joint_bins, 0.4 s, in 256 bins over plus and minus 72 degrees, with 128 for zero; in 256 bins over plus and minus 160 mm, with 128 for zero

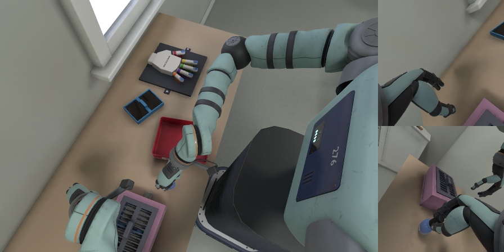R joints 66 17 -79 102 58 -68 59, 345 140 879, 0 0 -100, 45 89 0, 9, tips 12 26 105, 21 48 106, 5 48 105. L joints 42 67 -43 116 66 -81 80, 493 271 948, 0 0 -100, -100 1 0, 46, tips 13 -10 105, 17 -69 106, 3 -69 105. Torso joints 292. Base. Camera 268 227 1513, 15 -40 -90, -90 -44 5

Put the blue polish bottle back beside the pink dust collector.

128 129 128 129 128 128 128 0 128 128 128 128 128 128 128 128 128 128 128 128 128 128 127 129 147 128 128 128 128 128 128 128 128 128 128 128 128 128
